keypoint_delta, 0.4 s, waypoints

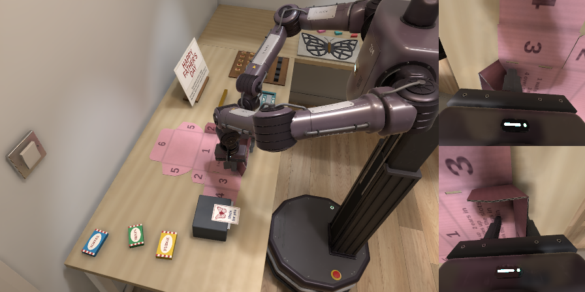R 125 923 840, 0 98 -17, 98 -4 -19, 47. L 76 916 730, 17 98 8, -97 15 19, 0. Base. Camera 939, 2 74 68, 100 -2 0

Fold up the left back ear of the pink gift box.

R498510501500501498509499499 L488498451471498521471504518 B500500500
